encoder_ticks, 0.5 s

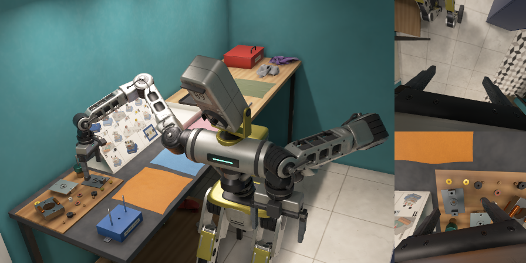R joints 49 135 -70 106 -65 73 -132, 145 -588 110, 0 0 -100, 97 25 0, 98. L joints -16 134 36 107 134 -89 36, 364 270 265, 0 0 -100, 0 100 0, 110. Torso joints 358. Base. Camera 1102 480 970, -76 -44 -47, -47 88 -7
2603,3584,1256,3259,1307,2874,549,98,1870,3569,2454,3262,3569,1033,2463,110,358,0,0,2048

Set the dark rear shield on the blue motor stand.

2614,3566,1167,3197,1298,2823,554,95,1870,3569,2454,3262,3569,1033,2463,110,358,0,0,2048
